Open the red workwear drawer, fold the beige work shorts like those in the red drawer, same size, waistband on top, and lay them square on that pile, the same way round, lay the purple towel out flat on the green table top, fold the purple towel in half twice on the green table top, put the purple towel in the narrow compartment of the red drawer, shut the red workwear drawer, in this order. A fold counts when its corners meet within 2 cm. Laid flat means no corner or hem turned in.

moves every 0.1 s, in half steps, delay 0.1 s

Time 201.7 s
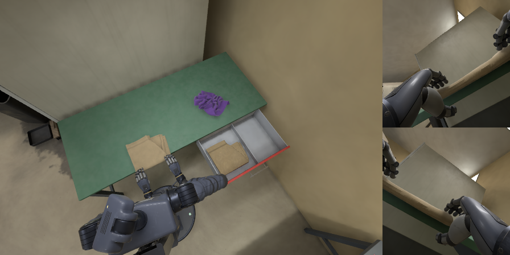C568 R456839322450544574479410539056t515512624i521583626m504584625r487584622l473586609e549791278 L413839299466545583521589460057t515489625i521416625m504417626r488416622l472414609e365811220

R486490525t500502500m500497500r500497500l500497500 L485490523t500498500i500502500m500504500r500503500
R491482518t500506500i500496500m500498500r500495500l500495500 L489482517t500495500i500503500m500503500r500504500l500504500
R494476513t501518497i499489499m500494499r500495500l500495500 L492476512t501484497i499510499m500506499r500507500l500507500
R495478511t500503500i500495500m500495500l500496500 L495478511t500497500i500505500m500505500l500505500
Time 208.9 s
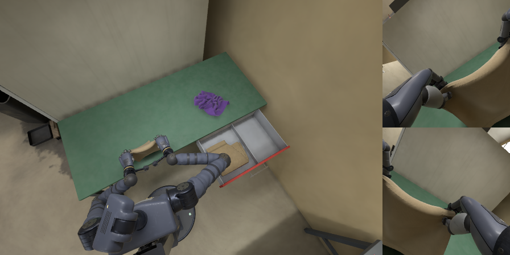C568 R444786344469588537459453578000t517550620i524563628m504553625r487550622l472552609e550766308 L401786321486588545541547422001t519457623i521439627m503443625r488448622l472447609e360801249

R490450515488500492500 L490448515487500494500e520476554
R492456512490500493500 L494456513490500493500
R495466508491500496500 L496466509493500496500
R497478505 L497478505495498497500
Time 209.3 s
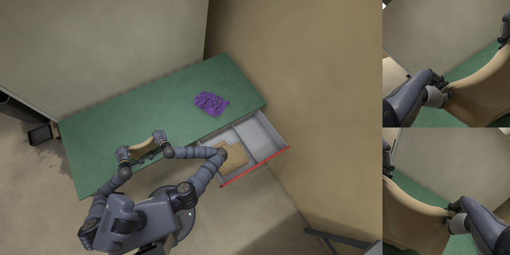C568 R443777346474592529457462582000t517550620i524563628m504553625r487550622l472552609e545762314 L399777324490592537543538418001t519457623i522439626m503443625r488448622l472447609e364797258

R498486503498500499500 L496486502497498498500
hold
hold
hold
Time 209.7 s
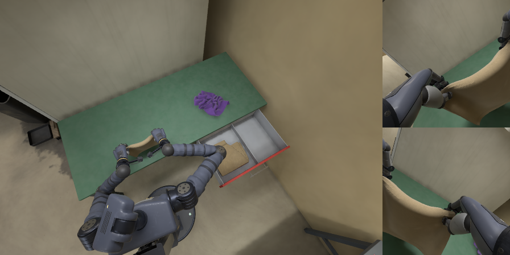C568 R442774347474593528457463583000t517550620i524563628m504553625r487550622l472552609e544761315 L399774324490593535544536417001t519458623i522439626m503443625r488448622l472447609e365796260

hold
hold
hold
R501498498498500499500
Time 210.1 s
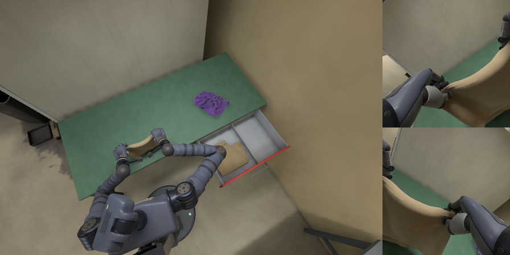C568 R442774347474593528457463583000t517550620i524563628m504553625r487550622l472552609e544761315 L399774324490593535544536417001t519458623i522439626m503443625r488448622l472447609e365796260

hold
R500498500
hold
hold
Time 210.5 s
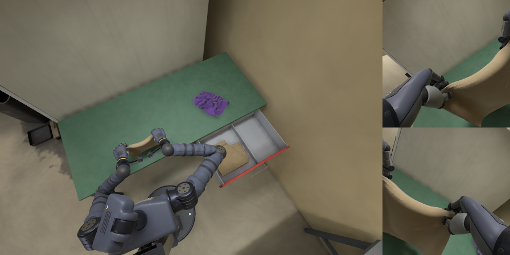C568 R442774347475593527457464583000t517550620i524563628m504553625r487550622l472552609e544761315 L399774324490593535544536417001t519458623i522439626m503443625r488448622l472447609e365796260

hold
hold
hold
hold
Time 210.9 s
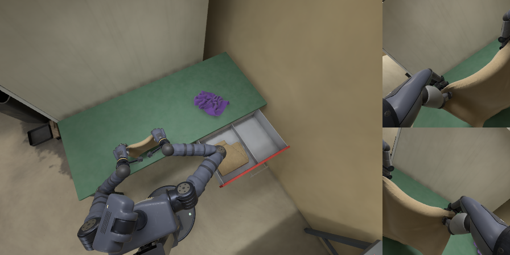C568 R442774347475593527457464583000t517550620i524563628m504553625r487550622l472552609e544761315 L399774324490593535544536417001t519458623i522439626m503443625r488448622l472447609e365796260

hold
hold
hold
hold
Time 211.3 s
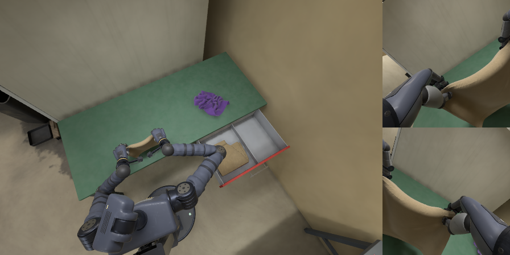C568 R442774347475593527457464583000t517550620i524563628m504553625r487550622l472552609e544761315 L399774324490593535544536417001t519458623i522439626m503443625r488448622l472447609e365796260

hold
hold
hold
hold
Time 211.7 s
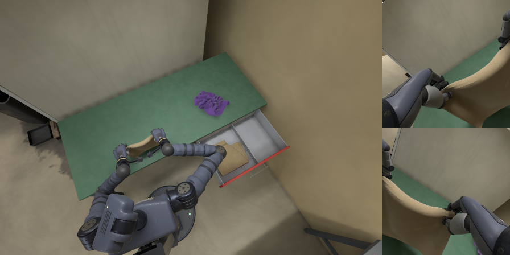C568 R442774347475593527457464583000t517550621i524563628m504553625r487550622l472552609e544761315 L399774324490593535544536417001t519458623i522439626m503443625r488448622l472447609e365796260

hold
hold
hold
hold
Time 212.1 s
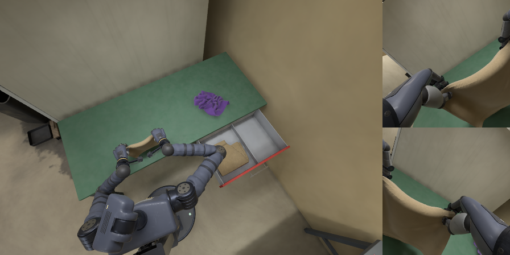C568 R442774347475593527457464583000t517550621i524563628m504553625r487550622l472552609e544761315 L399774324490593535544536417001t519458623i522439626m503443625r488448622l472447609e365796260

hold
hold
hold
hold
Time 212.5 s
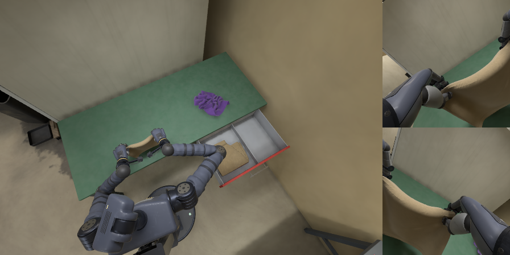C568 R442774347475593527457464583000t517550621i524563628m504553625r487550622l472552609e544761315 L399774324490593535544536417001t519458623i522439626m503443625r488448622l472447609e365796260

hold
hold
hold
hold
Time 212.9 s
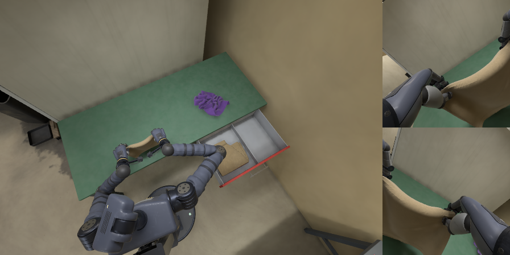C568 R442774347475593527457464583000t517550621i524563628m504553625r487550622l472552609e544761315 L399774324490593535544536417001t519458623i522439626m503443625r488448622l472447609e365796260

hold
hold
hold
hold
hold
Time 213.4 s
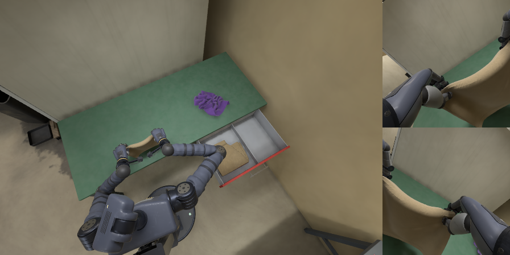C568 R442774347475593527457464583000t517550621i524563628m504553625r487550622l472552609e544761315 L399774324490593535544536417001t519458623i522439626m503443625r488448622l472447609e365796260

hold
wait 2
B499500503
B498500509
B497500517
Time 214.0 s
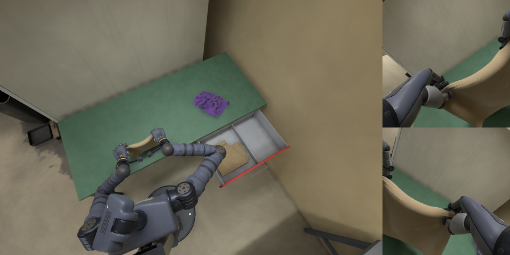C568 R441774347474593527456464582000t517550621i524563628m504553625r487550622l472552609e543761316 L398774324490593535544536418001t519458623i522439626m503443625r488448622l472447609e364796259

B495500524
R497500498 B494500530
B492500537
B491500543
